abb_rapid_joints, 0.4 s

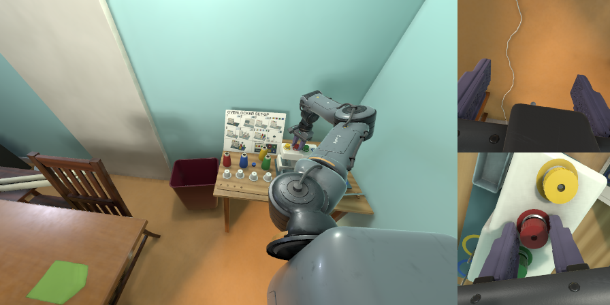R joints 79 137 -103 59 -76 18 162, -191 -785 201, 0 0 -100, 53 -85 0, 36. L joints 15 -9 -29 82 -1 -99 32, 463 -7 9, 0 0 -100, 0 -100 0, 94. Torso joints 411. Base. Head -86 44. Camera 166 -82 798, 5 -72 -69, -100 -7 0
T_ROB_R: MoveAbsJ [78.6,136.6,-103.3,59.0,-75.9,17.7,161.8], vmax, fine, tool0;
T_ROB_R: g_MoveTo 36.2;
T_ROB_L: MoveAbsJ [15.1,-9.0,-29.4,81.9,-1.2,-99.4,31.8], vmax, fine, tool0;
T_ROB_L: g_MoveTo 94.0;
Set_torso [410.7];
Set_base [0.0,0.0,0.0];
Set_head [-86.0,43.8];

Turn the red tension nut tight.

T_ROB_R: MoveAbsJ [76.0,136.5,-105.1,60.6,-73.0,20.7,147.0], vmax, fine, tool0;
T_ROB_R: g_MoveTo 36.1;
